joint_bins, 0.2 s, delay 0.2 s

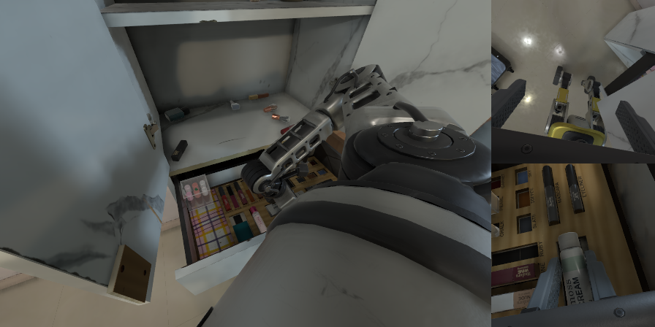R joints 78 75 -124 135 -123 102 7, 175 -395 856, -29 -57 -77, -89 45 0, 30. L joints 138 36 -101 89 -51 108 -119, 385 165 1270, 0 -2 -100, 9 -100 2, 110. Torso joints 438. Base. Head -50 45. Camera 92 -62 1313, 45 -54 -71, -77 -64 0

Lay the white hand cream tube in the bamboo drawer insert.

125 126 127 125 126 125 129 55 128 128 128 128 128 128 128 255 128 128 128 128 128 128
